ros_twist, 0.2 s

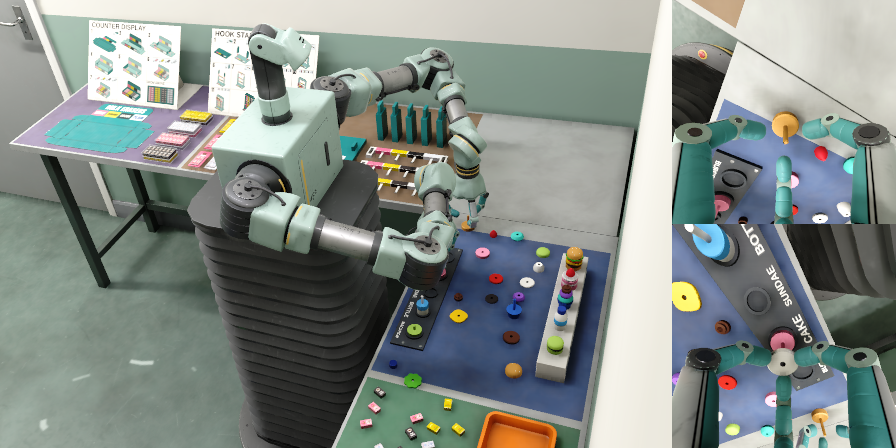R 340 114 62, 0 0 -100, -50 87 0, 29, tips 0 -24 133, 19 10 133, -19 11 132. L 364 318 36, 0 0 -100, 50 86 0, 44, tips 0 30 133, 26 -15 132, -26 -15 133. Base. Camera 732 -1162 1262, -36 69 -62, 92 37 -11

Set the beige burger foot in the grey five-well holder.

right_twist: {linear: {x: 0.001, y: -0.001, z: -0.039}, angular: {x: 0.00, y: 0.00, z: 0.00}}
right_gripper: {position: 0.014}
right_thumb: {thumb_x: 0.000, thumb_y: 0.000, thumb_z: 0.000}
right_index: {index_x: 0.000, index_y: 0.000, index_z: 0.000}
right_middle: {middle_x: 0.000, middle_y: 0.000, middle_z: 0.000}
left_twist: {linear: {x: 0.000, y: 0.001, z: -0.070}, angular: {x: 0.00, y: 0.00, z: 0.00}}
left_gripper: {position: 0.044}
left_thumb: {thumb_x: 0.000, thumb_y: 0.000, thumb_z: 0.000}
left_index: {index_x: 0.000, index_y: 0.000, index_z: 0.000}
left_middle: {middle_x: 0.000, middle_y: 0.000, middle_z: 0.000}
cmd_vel: {linear: {x: 0.000, y: 0.000}, angular: {z: 0.00}}
